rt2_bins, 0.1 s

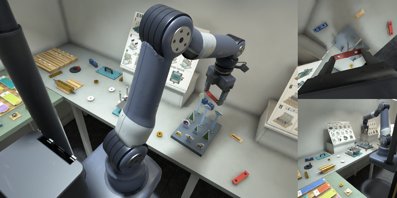R 470 -149 204, 0 0 -100, -58 -82 0, 83. Base. Camera -195 -220 702, 65 37 -66, 54 -84 5

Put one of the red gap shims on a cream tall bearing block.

0 123 150 132 128 128 114 86 128 128 128
